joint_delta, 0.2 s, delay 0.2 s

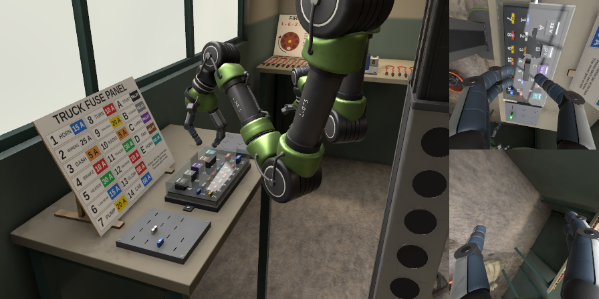R joints 57 -6 114 -6 -109 -9, 299 -581 1, 34 -52 -78, 55 -57 61, 126, tips 0 -75 146, 12 74 147, -12 74 147. L joints -34 8 127 -18 -105 -155, 423 14 147, -12 -1 -99, 99 -1 -12, 34, tips 0 26 145, 12 -26 147, -12 -25 147. Torso joints 608. Base. Camera 12 938 572, 33 -85 -41, -93 -36 0

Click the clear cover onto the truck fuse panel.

Ri500500500m500500500 L523504526509475474501t500500500i500500500m500500500
